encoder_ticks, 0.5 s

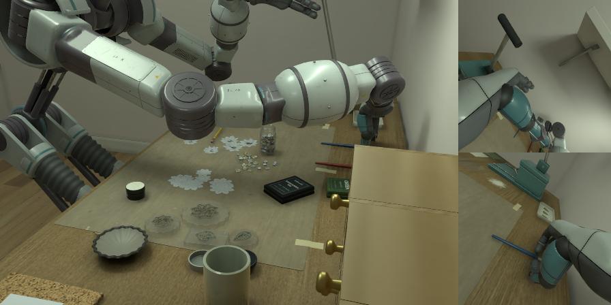R joints 105 14 -58 54 88 -76 -56, 925 17 2, 1 0 -100, 8 100 0, 9, tips 24 37 134, 26 79 135, 8 54 93. L joints 71 49 -8 141 41 -82 130, 683 210 364, 63 -76 -20, -71 -65 26, 119, tips 21 13 152, 30 -130 154, 6 -130 154. Torso joints 283. Camera 885 -1115 451, -27 88 -39, 96 30 0
3238,2213,1393,2661,3045,1186,1406,9,24,37,134,26,79,135,8,54,93,2854,2603,1960,3652,2510,1119,3532,119,21,13,152,30,-130,154,6,-130,154,283

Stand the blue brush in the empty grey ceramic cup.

3234,2212,1393,2659,3043,1190,1402,8,24,37,134,26,78,135,8,54,93,2854,2603,1960,3652,2510,1119,3532,119,21,13,152,30,-130,154,6,-130,154,283
